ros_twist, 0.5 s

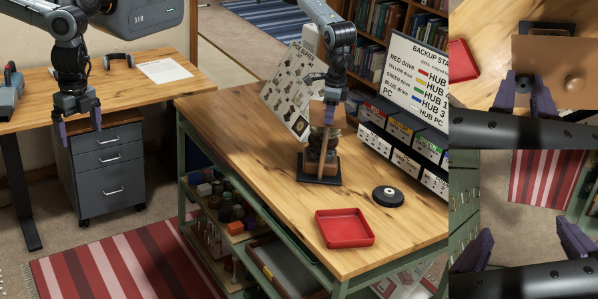R 299 -463 394, 0 0 -100, 0 100 0, 94. L 604 281 262, 0 -1 -100, -43 90 0, 25. Base. Camera 1325 -1101 1099, -54 64 -54, 75 66 3

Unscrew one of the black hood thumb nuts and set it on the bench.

right_twist: {linear: {x: 0.000, y: 0.000, z: 0.000}, angular: {x: 0.00, y: 0.00, z: 0.00}}
right_gripper: {position: 0.094}
left_twist: {linear: {x: -0.014, y: -0.055, z: 0.064}, angular: {x: 0.01, y: 0.00, z: -1.05}}
left_gripper: {position: 0.000}
cmd_vel: {linear: {x: 0.000, y: 0.000}, angular: {z: 0.000}}
